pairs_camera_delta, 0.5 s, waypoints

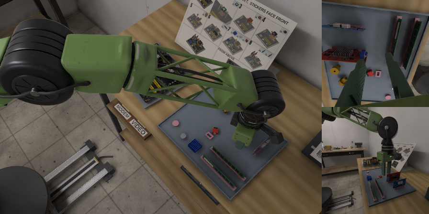R 245 104 800, 7 54 84, -49 75 -44, 37. Base. Camera 850, -8 -53 -84

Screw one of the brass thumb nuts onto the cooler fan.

position x=-2 y=-15 z=+13 rotation rx=-2.0 ry=+16.7 rz=+25.1 | base forward=+0 left=+0 turn_left=+0.0
